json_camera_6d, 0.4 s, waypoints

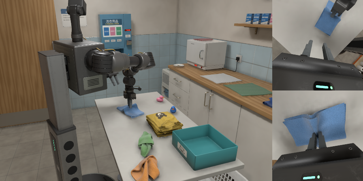R -49 124 1677, 2 94 34, 57 27 -78, 9. L -169 -57 1804, 40 91 2, -62 29 -73, 35. Base. Camera 1533, -2 -94 -34
{"right": {"position": [-0.049, 0.124, 1.677], "rotation": [0.823, -0.206, 0.529, 0.567, 0.273, -0.777], "gripper": 0.009}, "left": {"position": [-0.169, -0.057, 1.804], "rotation": [0.675, -0.286, -0.680, -0.618, 0.285, -0.733], "gripper": 0.035}, "base": [0.000, 0.000, 0.000]}

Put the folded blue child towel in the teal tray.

{"right": {"position": [-0.006, -0.016, 1.600], "rotation": [0.841, -0.256, 0.476, 0.536, 0.281, -0.796], "gripper": 0.006}, "left": {"position": [-0.168, -0.057, 1.804], "rotation": [0.675, -0.286, -0.680, -0.618, 0.285, -0.733], "gripper": 0.035}, "base": [0.000, 0.000, 0.000]}
